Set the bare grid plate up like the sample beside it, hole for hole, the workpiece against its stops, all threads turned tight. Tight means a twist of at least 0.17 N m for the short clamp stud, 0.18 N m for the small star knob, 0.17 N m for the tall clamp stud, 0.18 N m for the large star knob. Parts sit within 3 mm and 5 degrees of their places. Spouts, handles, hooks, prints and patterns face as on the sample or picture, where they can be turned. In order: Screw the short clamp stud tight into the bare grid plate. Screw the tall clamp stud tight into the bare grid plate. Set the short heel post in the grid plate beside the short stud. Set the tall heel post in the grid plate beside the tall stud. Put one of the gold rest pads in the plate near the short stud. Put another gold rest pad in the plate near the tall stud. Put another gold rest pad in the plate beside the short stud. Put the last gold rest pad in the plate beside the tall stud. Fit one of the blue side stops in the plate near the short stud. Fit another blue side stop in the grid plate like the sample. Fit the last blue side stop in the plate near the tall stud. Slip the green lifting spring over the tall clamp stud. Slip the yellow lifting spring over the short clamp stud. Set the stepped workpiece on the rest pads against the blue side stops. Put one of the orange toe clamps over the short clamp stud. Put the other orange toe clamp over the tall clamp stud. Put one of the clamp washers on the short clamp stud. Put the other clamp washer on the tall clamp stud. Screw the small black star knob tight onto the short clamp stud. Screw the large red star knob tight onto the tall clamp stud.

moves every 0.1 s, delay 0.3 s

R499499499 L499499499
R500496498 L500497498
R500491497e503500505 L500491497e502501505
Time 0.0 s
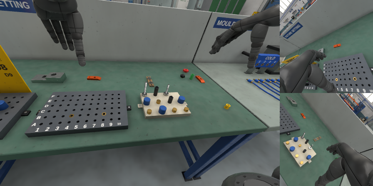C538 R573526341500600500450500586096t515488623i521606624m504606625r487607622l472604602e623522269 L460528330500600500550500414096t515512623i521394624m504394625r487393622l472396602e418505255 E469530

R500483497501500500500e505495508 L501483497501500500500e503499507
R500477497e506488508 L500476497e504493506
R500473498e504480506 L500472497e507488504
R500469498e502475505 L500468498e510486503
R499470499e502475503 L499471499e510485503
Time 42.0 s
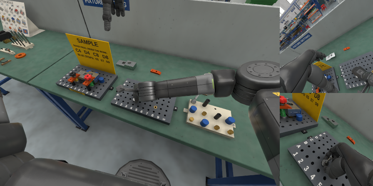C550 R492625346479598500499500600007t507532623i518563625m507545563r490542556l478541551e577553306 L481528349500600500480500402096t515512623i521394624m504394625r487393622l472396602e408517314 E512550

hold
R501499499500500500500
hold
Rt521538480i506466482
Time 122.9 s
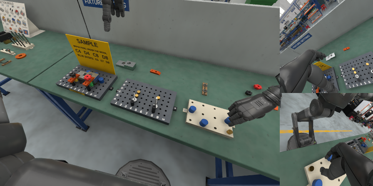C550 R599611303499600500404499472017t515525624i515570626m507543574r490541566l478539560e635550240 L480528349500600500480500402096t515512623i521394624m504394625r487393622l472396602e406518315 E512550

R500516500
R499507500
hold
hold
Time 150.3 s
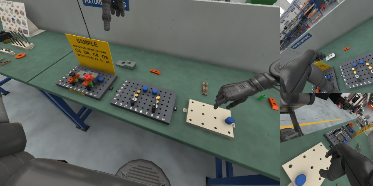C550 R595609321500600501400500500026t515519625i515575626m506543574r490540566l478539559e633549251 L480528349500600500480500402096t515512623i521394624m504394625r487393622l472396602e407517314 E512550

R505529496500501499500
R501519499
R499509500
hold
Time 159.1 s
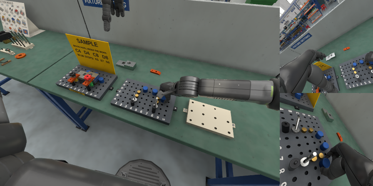C550 R532624347500600500468500595017t515524624i515568626m506545563r490543556l478542551e608552290 L480528349500600500480500402096t515512623i521394624m504394625r487393622l472396602e407518314 E512550

R500455499i500505500m500499506r500499502l500499504
R500458499t500497500r500498506l500499503
R500469499m500500506r500499504l501498506
R500483499m500500506l501500503
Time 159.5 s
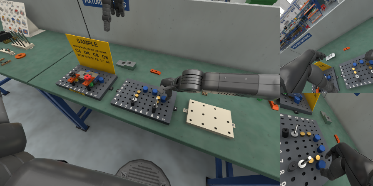C550 R531614347500600500469500595022t515521624i515572626m506545564r490542556l478541551e608548289 L480528348500600500480500402096t515512623i521394624m504394625r487393622l472396602e407518314 E512550

R501493499r501498503l500501503
Rr501498503l501500502
Rr500499503l500500502
Rm500500501r500501503l501499502
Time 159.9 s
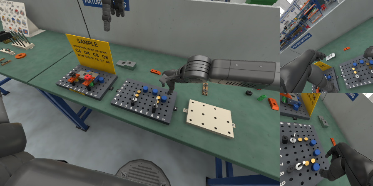C550 R532604347500600500468500595025t515519624i515574626m506544572r490541561l478540557e609540288 L480528349500600500480500402096t515512623i521394624m504394625r487393622l472396602e407517314 E512550

Rt500499500i500502500r500501501
Rt500493501i501510501m499501510r500501501
Rt500482501i501520501m498512533r500500501
Rt500473500i504523500m498541548
Rt500475498i506519499m499554541
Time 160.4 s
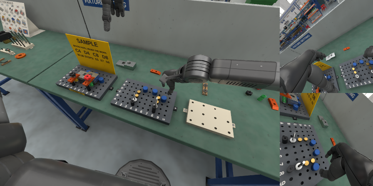C550 R532604347500600500469500595025t515519624i515574626m506543574r490540565l479539559e609540288 L480528349500600500480500402096t515512623i521394624m504394625r487393622l472396602e407518314 E512550

Ri507513497m502549519
Rm502529502
Rm502513499
hold
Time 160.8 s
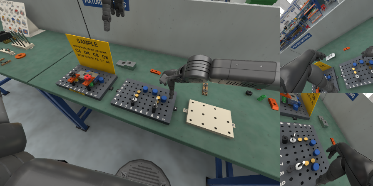C550 R532604347500600500469500595088t515491624i520601626m504586625r490540566l479539560e609540288 L480528349500600500480500402096t515512623i521394624m504394625r487393622l472396602e407517314 E512550

R501497499t500508501i501499500m500495500
R504492499500501500500t500513502i500494500m500488500
R511487500500503500500t500516501i500492499m500488500
R526487500500505500500t500513500i500494499m500488500
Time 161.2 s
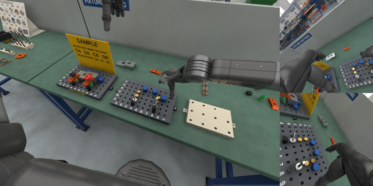C550 R532604347500600500469500595096t515488623i523602626m506606625r490540566l479539560e609540288 L480528349500600500480500402096t515512623i521394624m504394625r487393622l472396602e407518314 E512550

R541490500500507500500t500511500i500493499m500488500e521495477
R553494500500509500500t500511500i500489500m500488500e525497471
R557496501500509500500t500514500i500489500m500488500e526499468
R558499501500510500500i500489500m500488500
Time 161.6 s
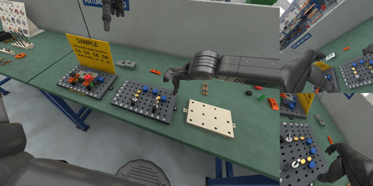C550 R538600347500600500473500596071t515506624i523592625m506591625r490540566l479539560e612539285 L480528349500600500480500402096t515512623i521394624m504394625r487393622l472396602e407517314 E512550

R558499501500510500500t500503500i500489500m500495500
R558501501500510500500t500502500i500495500m500495500
R558501501500510500500t500502500i500495500
R557501501500510500500t500504499i500499499m500497499e513503474
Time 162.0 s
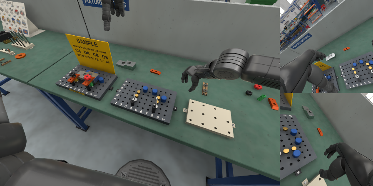C550 R560599348500600500486500599043t515519624i523579626m506576625r490540566l479539560e621538273 L480528349500600500480500402096t515512623i521394624m504394625r487393622l472396602e407517314 E512550

R558502501500510499500t500501500i500498500m500499500e511502476
R558502501500509499500t500504500i500497500m500498500e510504477
R558503501500509499500t501509498i500495499m500495499r500501498l500500498e509504478
R557504501500510500500t500499500i501500500m500501500r500501500l500499500
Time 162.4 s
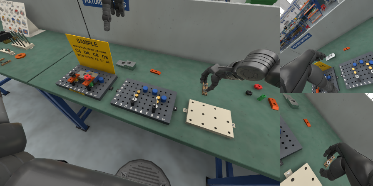C550 R583599348499600500499500600036t515521624i523573625m506572625r490540566l479539560e628541261 L480528349500600500480500402096t515512623i521394624m504394625r487393622l472396602e407517314 E512550

R557504501500510500500t500497500i500502500m500502500
R557505501500510500500i500503501m500503501r500500501l500500501
R557505501500510499500
R557506501500510499500
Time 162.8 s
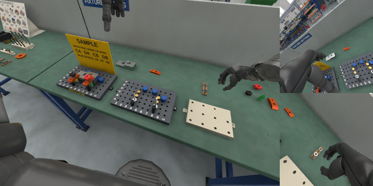C550 R606602349499600500512500599030t515525624i524571625m506571625r490541565l479539559e632543253 L480528349500600500480500402096t515512623i521394624m504394625r487393622l472396602e406518314 E512550

R557506501500510500500e500503497
R557507501501510500500e500502500
R556508501501510499500e499502504
R556510501500510499500
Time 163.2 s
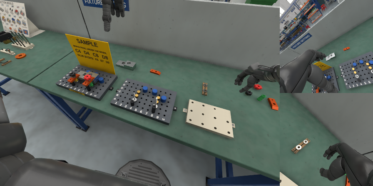C550 R628604350500600500525501597036t515522624i524573626m506573625r490541566l479539560e633545249 L480528349500600500480500402096t515512623i521394624m504394625r487393622l472396602e406518314 E512550

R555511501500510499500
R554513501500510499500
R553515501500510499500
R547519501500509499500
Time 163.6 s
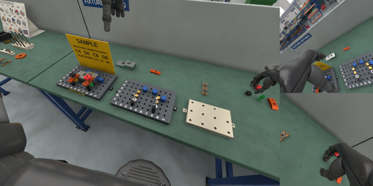C550 R651608351499600500538501593036t515522624i524573626m506573625r490541566l479539560e633547251 L480528349500600500480500402096t515512623i521394624m504394625r487393622l472396602e406518315 E512550

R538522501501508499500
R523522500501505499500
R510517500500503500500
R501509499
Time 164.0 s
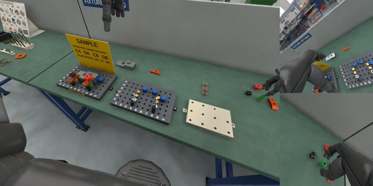C550 R671616351500600499549501587036t515522624i524573626m506573625r490541566l479539560e630551258 L480528349500600500480500402096t515512623i521394624m504394625r487393622l472396602e406518314 E512550

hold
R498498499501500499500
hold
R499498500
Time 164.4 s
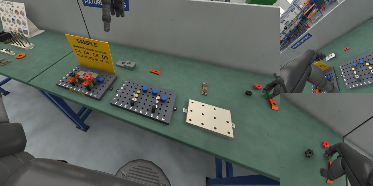C550 R675622351499600499553501585036t515522624i524573626m506573625r490541566l479539560e627556263 L480528349500600500480500402096t515512623i521394624m504394625r487393622l472396602e406518314 E512550

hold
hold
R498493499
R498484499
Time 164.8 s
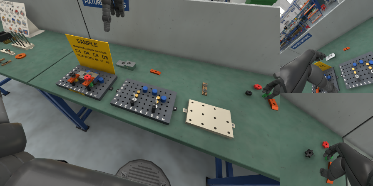C550 R676622351500600500553500585036t515522624i524573626m506573625r490541566l479539560e628556263 L480528349500600500480500402096t515512623i521394624m504394625r487393622l472396602e406518314 E512550

R499472499e502484496
R499461499
R499455499
R499453499
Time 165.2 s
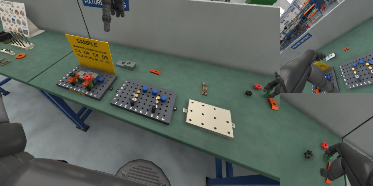C550 R675619351500600500553500585036t515522624i524573626m506573625r490541566l479539560e628555262 L480528349500600500480500402096t515512623i521394624m504394625r487393622l472396602e406518314 E512550

R499460499
R499470499
R499482499
hold
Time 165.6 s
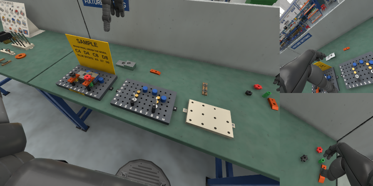C550 R676602352500600500553500585036t515522624i524573626m506573625r490541566l479539560e629548260 L480528349500600500480500402096t515512623i521394624m504394625r487393622l472396602e406518314 E512550

hold
hold
hold
R498498499
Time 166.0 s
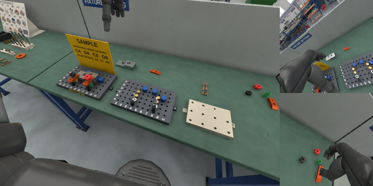C550 R676596351500600500553500585036t515522624i524573626m506573625r490541566l479539560e629545260 L480528349500600500480500402096t515512623i521394624m504394625r487393622l472396602e406518314 E512550

R497498499
R497497499
hold
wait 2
B500499502
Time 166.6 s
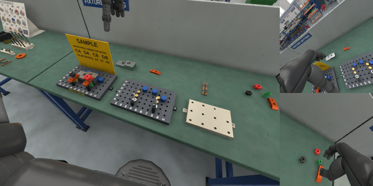C550 R675596351500600500553500585036t515522624i524573626m506573625r490541566l479539560e629545260 L480528349500600500480500402096t515512623i521394624m504394625r487393622l472396602e406518314 E512550

B498494513
B495485530
B492477546
B492474552
B493478546
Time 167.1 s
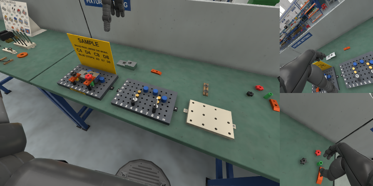C550 R675596351500600500553500585036t515522624i524573626m506573625r490541566l479539560e630545258 L480528349500600500480500402096t515512623i521394624m504394625r487393622l472396602e407518315 E512550

B495485531
R497499502
hold
hold
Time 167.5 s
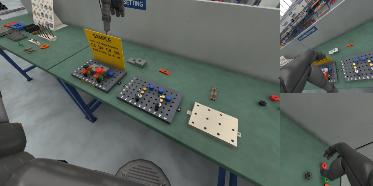C550 R675596352500600500553500585036t515522624i524573626m506573625r490541566l479539560e628545260 L480528349499600500480500402096t515512623i521394624m504394625r487393622l472396602e405518317 E512550

hold
hold
hold
hold
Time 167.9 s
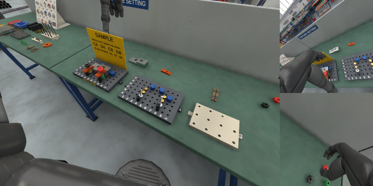C550 R675595352500600500553500585036t515522624i524573626m506573625r490541566l479539560e630545259 L480529349500600500480500402096t515512623i521394624m504394625r487393622l472396602e406518314 E512550

hold
hold
E499500
R499498499 L499499499 E485501
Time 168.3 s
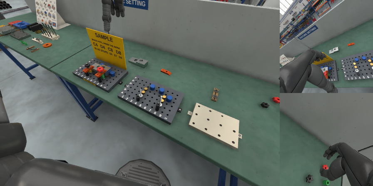C550 R675596351500600500553500585036t515522624i524573626m506573625r490541566l479539560e629545260 L480528349500600500480500402096t515512623i521394624m504394625r487393622l472396602e406518315 E512550

E459503
E430504
E414505
E419505
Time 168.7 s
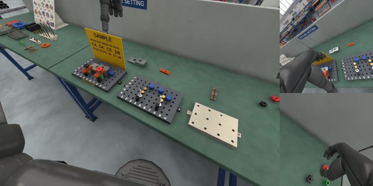C550 R674596353500600500552500586036t515522624i524573626m506573625r490541566l479539560e629545261 L479528348500600500481500402096t515512623i521394624m504394625r487393622l472396602e406518313 E511550

E445503
hold
hold
hold
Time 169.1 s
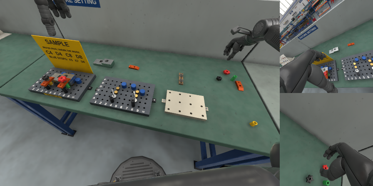C551 R630596401500600500524500597036t515522624i524573626m506573625r490541566l479539560e615545299 L446528337500600500511500401096t515512623i521394624m504394625r487393622l472396602e386517282 E494551

L499499498
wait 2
R503493497500502500500
R509489495500505500500
R521492490500510500500
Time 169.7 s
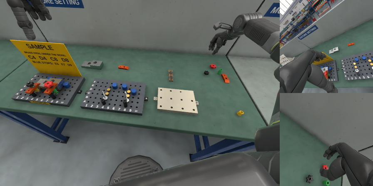C552 R613596413500600500514500599036t515522624i524573626m506573625r490541566l479539560e608545311 L436528331500600500521500402096t515512623i521394624m504394625r487393622l472396602e382517270 E488551

R532502487500513499500
R539515484500515500500
R539525484500516500500
R536533486500518500500
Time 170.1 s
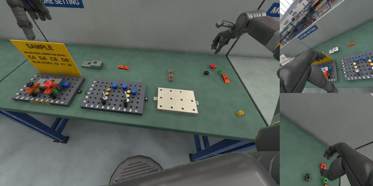C552 R616593412500600500520500598036t515522624i524573626m506573625r490541566l479539560e609544309 L436528331500600500521500402096t515512623i521394624m504394625r487393622l472396602e382517270 E488551

R530538488500518499500
R521540491500517499500
R514540493500515500500e494513507
R507532496501511500500e493509509
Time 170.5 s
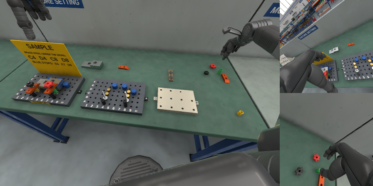C552 R631602406500600500541500591036t515522624i524573626m506573625r490541566l479539560e612547306 L436528332500600500521500402096t515512623i521394624m504394625r487393622l472396602e382517270 E488551

R503522498501507500500e494507506
R500510499
hold
hold
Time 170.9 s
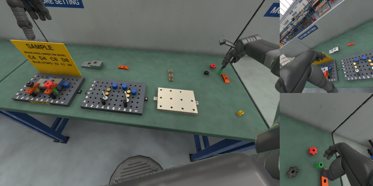C552 R638617404499600500557501582036t515522624i524573626m506573625r490541566l479539560e611552308 L436528332500600500521500402096t515512623i521394624m504394625r487393622l472396602e382517270 E488551

hold
hold
hold
R500506499t500502500i500496500m500497500
R500513499500501499500t500505500i500494500m500495500
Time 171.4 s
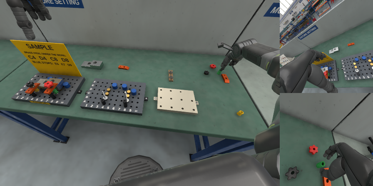C552 R639621404500600500561500580036t515522624i524573626m506573625r490541566l479539560e610553309 L436528331500600500521500402096t515512623i521394624m504394625r487393622l472396602e382517270 E488551

R500514498i500494500m500495500
R499509499t500504500i500494500m500495500
R499503499t500503500i500494500m500495500
Rt500503500i500494500m500495500
Rt500503500i500494500m500495500
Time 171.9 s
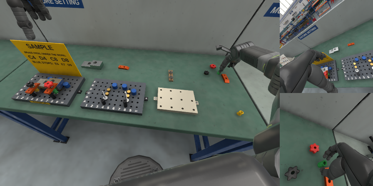C552 R639625404500600500561500579028t515525624i524568626m506568625r490541566l479539560e609555310 L436528332500600500521500402096t515512623i521394624m504394625r487393622l472396602e382517270 E488551

Rt500504500i500494500m500495500
Rt500504500i500494500m500495500
Rt500504500m500495500
Rt500501500i500497499m500499500
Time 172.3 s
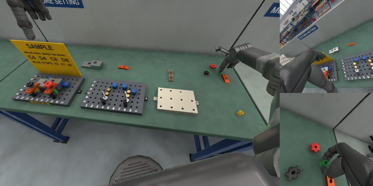C552 R639627404500600500561499579018t515528624i524561626m506563625r490541566l479539560e609556310 L436528331500600500521500402096t515512623i521394624m504394625r487393622l472396602e382517270 E488551

Rt501506498i499496498m500498498l500500499
Rt501512496i499494497m500496497r500500497l501500497
R499498499t502516495i498493497m500494497
R499489499500499500500
